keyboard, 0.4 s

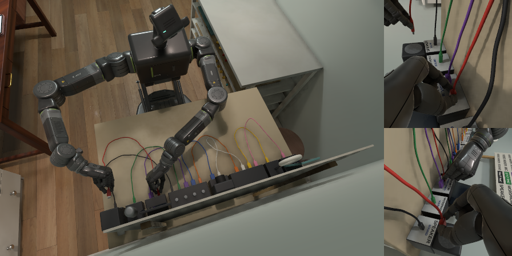R -299 897 133, 24 62 -74, 96 -3 29, 4, tips 16 33 125, 16 59 127, 7 45 62, -10 43 56, -22 42 51. L -98 959 138, 18 65 -74, 96 4 26, 0, tips 16 -38 124, 16 -57 126, 6 -45 62, -10 -43 56, -22 -42 51. Base. Camera 997, 5 90 43, 100 -6 0

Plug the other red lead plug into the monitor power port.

R> x4 L> a3 f1 w4 e1 thumb -3 27 11 index -5 -28 12
